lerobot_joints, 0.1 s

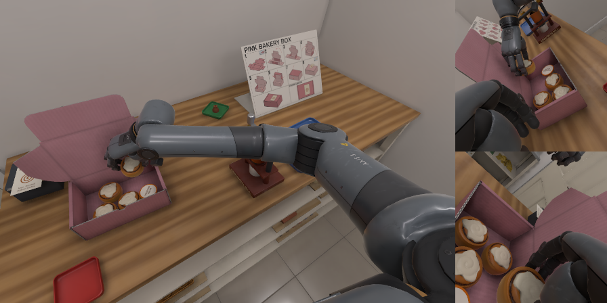R joints 64 27 -67 92 60 -47 -10, 591 136 981, 27 5 -96, 15 98 10, 55, tips 17 10 124, 27 83 125, 6 81 125, -13 40 66. L joints 19 96 -16 94 129 -74 -65, 497 439 1077, 0 1 -100, -36 93 1, 32, tips 16 -22 123, 26 -71 124, 6 -70 125, -15 -71 121. Torso joints 711. Base. Head -17 47. Camera 126 -23 1465, 65 -19 -73, -29 -96 0
{"right_j1.pos": 63.5, "right_j2.pos": 27.5, "right_j3.pos": -66.8, "right_j4.pos": 91.8, "right_j5.pos": 60.1, "right_j6.pos": -46.5, "right_j7.pos": -9.8, "right_grip.pos": 58, "right_thumb_x.pos": 16.8, "right_thumb_y.pos": 10.5, "right_thumb_z.pos": 123.7, "right_index_x.pos": 26.9, "right_index_y.pos": 83.4, "right_index_z.pos": 125.0, "right_middle_x.pos": 5.6, "right_middle_y.pos": 81.3, "right_middle_z.pos": 124.8, "right_ring_x.pos": -13.1, "right_ring_y.pos": 40.3, "right_ring_z.pos": 65.6, "left_j1.pos": 19.1, "left_j2.pos": 96.1, "left_j3.pos": -16.0, "left_j4.pos": 94.1, "left_j5.pos": 129.4, "left_j6.pos": -74.5, "left_j7.pos": -65.1, "left_grip.pos": 33, "left_thumb_x.pos": 16.4, "left_thumb_y.pos": -22.3, "left_thumb_z.pos": 123.4, "left_index_x.pos": 25.7, "left_index_y.pos": -70.6, "left_index_z.pos": 124.3, "left_middle_x.pos": 5.6, "left_middle_y.pos": -70.3, "left_middle_z.pos": 124.5, "left_ring_x.pos": -14.7, "left_ring_y.pos": -71.1, "left_ring_z.pos": 120.8, "t1.pos": 711.1, "forward.pos": 0.0, "left.pos": 0.0, "turn_left.pos": 0.0, "pan.pos": -16.6, "tilt.pos": 47.2}

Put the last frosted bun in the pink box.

{"right_j1.pos": 63.1, "right_j2.pos": 27.0, "right_j3.pos": -67.1, "right_j4.pos": 90.9, "right_j5.pos": 59.8, "right_j6.pos": -45.9, "right_j7.pos": -10.1, "right_grip.pos": 56, "right_thumb_x.pos": 16.8, "right_thumb_y.pos": 11.9, "right_thumb_z.pos": 123.7, "right_index_x.pos": 27.1, "right_index_y.pos": 83.4, "right_index_z.pos": 125.0, "right_middle_x.pos": 5.6, "right_middle_y.pos": 80.6, "right_middle_z.pos": 124.8, "right_ring_x.pos": -13.2, "right_ring_y.pos": 40.3, "right_ring_z.pos": 65.7, "left_j1.pos": 19.1, "left_j2.pos": 96.1, "left_j3.pos": -16.0, "left_j4.pos": 94.1, "left_j5.pos": 129.4, "left_j6.pos": -74.5, "left_j7.pos": -65.1, "left_grip.pos": 33, "left_thumb_x.pos": 16.3, "left_thumb_y.pos": -22.1, "left_thumb_z.pos": 123.4, "left_index_x.pos": 25.5, "left_index_y.pos": -70.3, "left_index_z.pos": 124.3, "left_middle_x.pos": 5.6, "left_middle_y.pos": -70.0, "left_middle_z.pos": 124.4, "left_ring_x.pos": -14.8, "left_ring_y.pos": -71.1, "left_ring_z.pos": 120.8, "t1.pos": 711.0, "forward.pos": 0.0, "left.pos": 0.0, "turn_left.pos": 0.0, "pan.pos": -16.5, "tilt.pos": 47.2}
